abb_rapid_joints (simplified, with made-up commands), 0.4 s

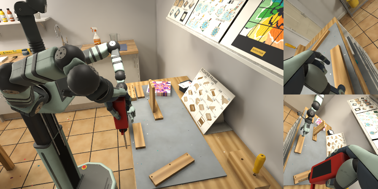R joints 148 35 25 53 56 -85 -127, 514 -350 474, 5 6 -100, 35 94 7, 31, tips -7 17 101, 20 56 105, 4 65 106, -13 61 101. L joints 108 30 47 115 19 13 -69, 452 48 110, -1 0 -100, -59 81 0, 39, tips 13 -4 98, 12 -74 97, 5 -37 62, -8 -34 55. Torso joints 832. Base. Camera 662 -794 816, -12 84 -53, 99 10 -7
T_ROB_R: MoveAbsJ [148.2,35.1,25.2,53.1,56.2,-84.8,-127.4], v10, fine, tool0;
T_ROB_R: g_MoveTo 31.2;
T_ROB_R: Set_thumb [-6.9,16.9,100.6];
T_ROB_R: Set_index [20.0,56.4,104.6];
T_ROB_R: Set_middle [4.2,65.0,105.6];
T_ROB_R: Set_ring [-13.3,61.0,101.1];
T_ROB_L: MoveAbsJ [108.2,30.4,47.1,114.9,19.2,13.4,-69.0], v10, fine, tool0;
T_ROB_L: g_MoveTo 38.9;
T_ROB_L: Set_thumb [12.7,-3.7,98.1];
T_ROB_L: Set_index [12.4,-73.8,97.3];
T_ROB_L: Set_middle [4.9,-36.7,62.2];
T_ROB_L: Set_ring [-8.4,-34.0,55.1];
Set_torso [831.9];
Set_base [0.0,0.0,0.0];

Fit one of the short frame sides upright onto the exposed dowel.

T_ROB_R: MoveAbsJ [148.4,35.0,25.2,53.1,56.3,-84.8,-127.4], v10, fine, tool0;
T_ROB_R: g_MoveTo 16.3;
T_ROB_R: Set_thumb [14.0,64.7,78.4];
T_ROB_R: Set_index [16.7,31.6,93.6];
T_ROB_R: Set_middle [4.1,42.9,96.8];
T_ROB_R: Set_ring [-10.7,52.6,98.5];
T_ROB_L: MoveAbsJ [106.7,28.3,47.4,116.0,24.5,25.2,-52.4], v50, fine, tool0;
T_ROB_L: g_MoveTo 32.5;
T_ROB_L: Set_thumb [12.7,-9.1,97.5];
T_ROB_L: Set_index [12.5,-68.8,97.3];
T_ROB_L: Set_middle [5.0,-36.7,58.7];
T_ROB_L: Set_ring [-8.3,-34.0,52.8];
Set_base [0.1,0.1,0.0];
